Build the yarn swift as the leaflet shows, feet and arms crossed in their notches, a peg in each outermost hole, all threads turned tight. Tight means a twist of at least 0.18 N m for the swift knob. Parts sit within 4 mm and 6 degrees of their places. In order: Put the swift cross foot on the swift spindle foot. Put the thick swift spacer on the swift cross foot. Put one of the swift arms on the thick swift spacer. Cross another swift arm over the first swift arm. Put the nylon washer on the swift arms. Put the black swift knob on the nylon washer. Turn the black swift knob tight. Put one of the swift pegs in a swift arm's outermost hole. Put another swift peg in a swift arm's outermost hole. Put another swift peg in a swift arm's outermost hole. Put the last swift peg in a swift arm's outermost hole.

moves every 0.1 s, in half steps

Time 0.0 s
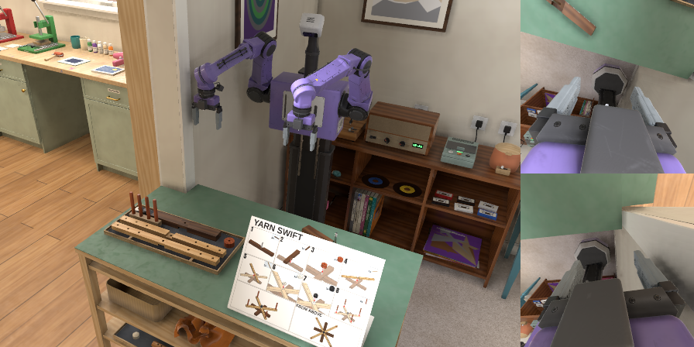C531 R451699673500600500408500540094e508629733 L542697625500600500408500540094e601631684

hold
R500494500 L500494500
R500480500e500482500 L500480500e500482500
R500460500e500464500 L500460500e500464500
R500442500e501448502 L500442500e500448500
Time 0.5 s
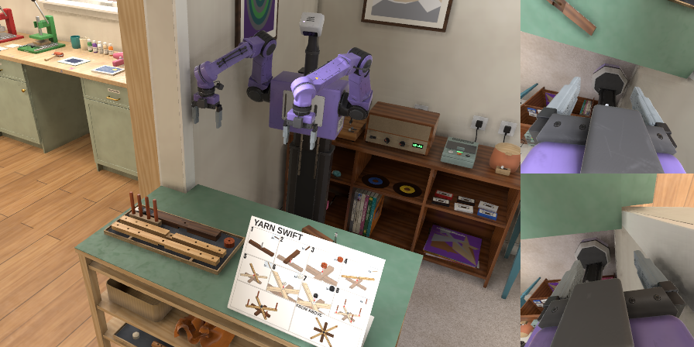C531 R451697673500600500408500540094e508627733 L542695625500600500408500540094e601629684

R501434502e499442503 L501434502e501442502
R501436502e499442503 L501436502e501442502
R500448500e500444500 L500448500e500444500
R500468500e500456496 L500468500e499456498
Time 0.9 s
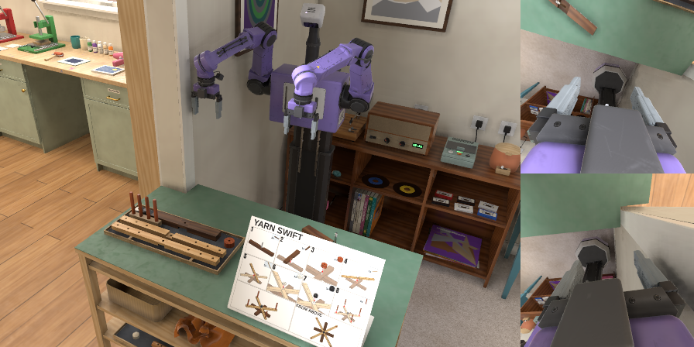C531 R451688674500600500408500540094e508618734 L542686625500600500408500540094e601620684

hold
hold
hold
hold
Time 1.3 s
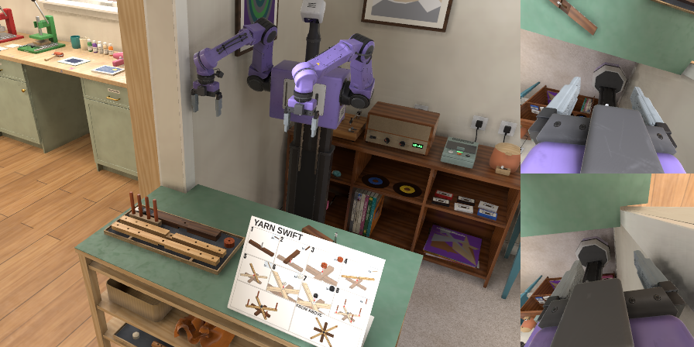C531 R451685673500600500408500540094e509614733 L542683625500600500408500540094e601617684

hold
B501500502
B505500509
B513500521
R501500496 B521501535
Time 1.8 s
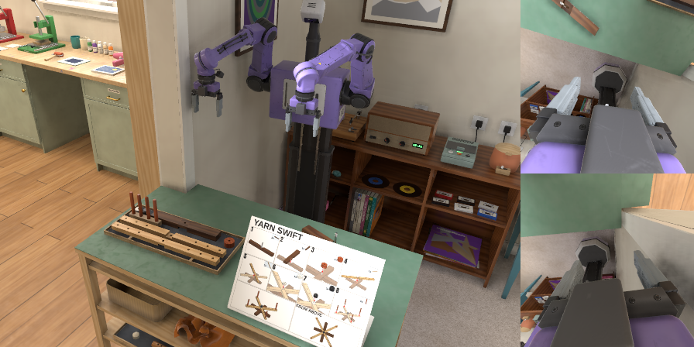C531 R452685670500600500407500538094e508614730 L544682624500600500407500538094e602617683

L503504490 B528501547
R503502489 B535502558
R504502493 B541502566
L504500499 B545503575
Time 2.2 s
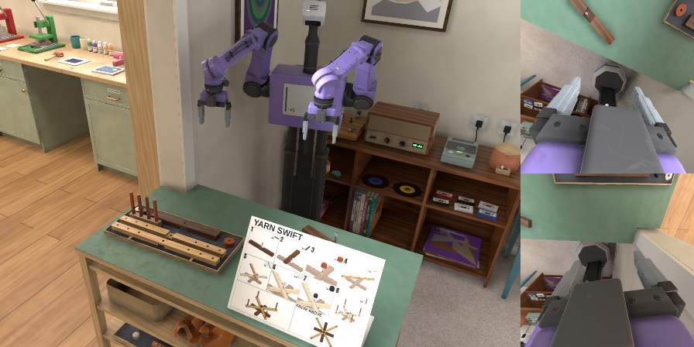C531 R463685640500600500403500523094e509614708 L561683608500600500403500523094e609617676

R504500497 B548503580
B550504584
L504500500 B551504584
B550504583
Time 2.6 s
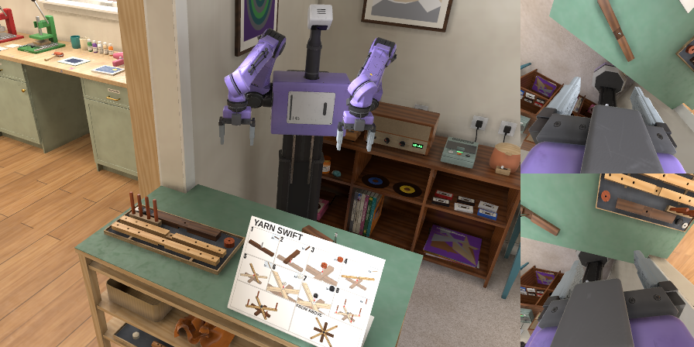C531 R484685605500600500400500504094e517614678 L586683594500600500400500504094e622617669

B549504579
B545503574
B541503566
B535502557
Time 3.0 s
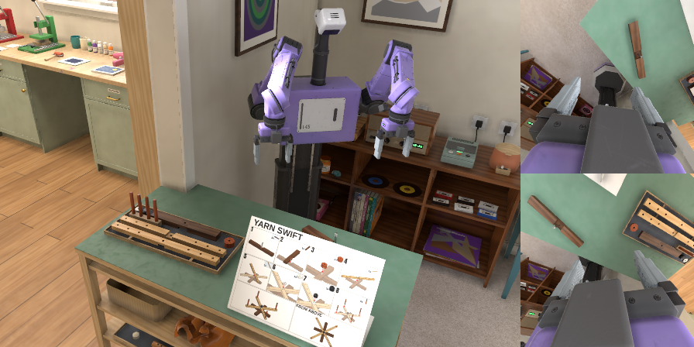C531 R518685569500600500402500480094e530614651 L620683582500600500402500480094e634617665

B529502547
L497498503 B521501534
R496498505 B513501522
R494498506
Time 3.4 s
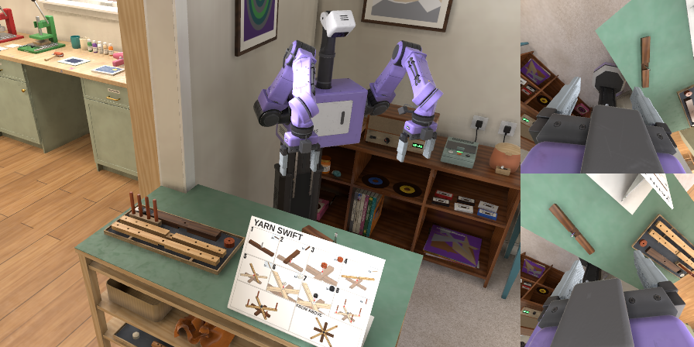C531 R535685556500600500405500470094e538614639 L635683580500600500405500470094e641617663

R492498505 L492496503
hold
hold
hold
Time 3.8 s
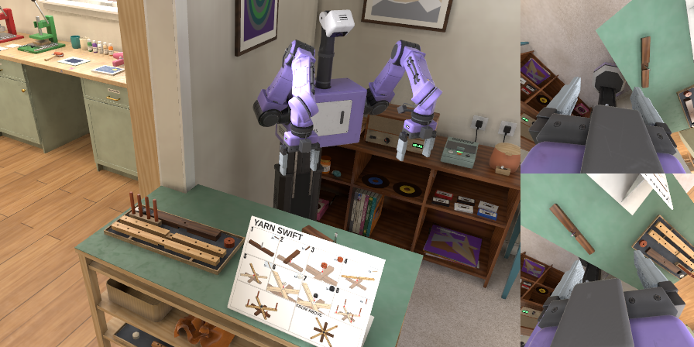C531 R534685557500600500405500469094e538614639 L634682580500600500405500469094e641617663

hold
hold
hold
hold
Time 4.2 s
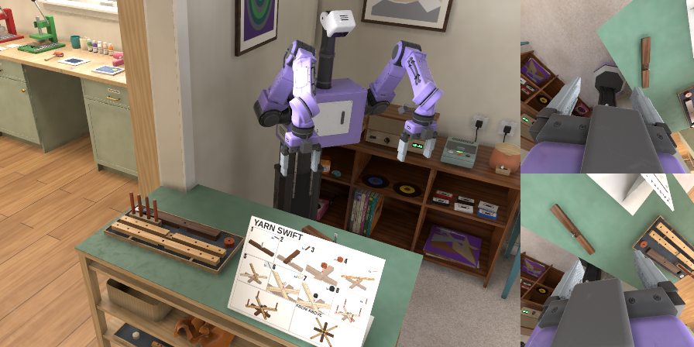C531 R535685556500600500405500469094e539614639 L635683580500600500405500469094e641617663

hold
hold
hold
E491502
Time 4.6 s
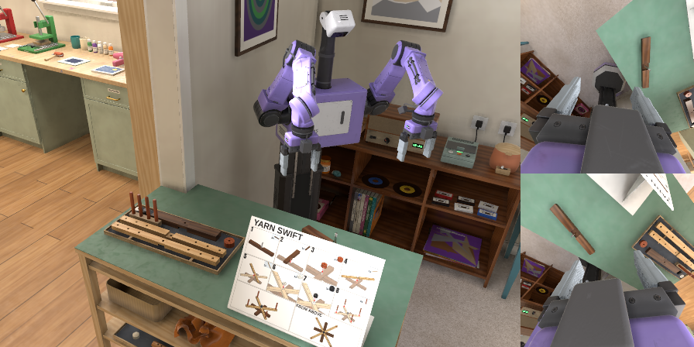C531 R535685556500600500405500469094e539614639 L635683580500600500405500469094e641617663

E467507
E433514
E398521
E371526
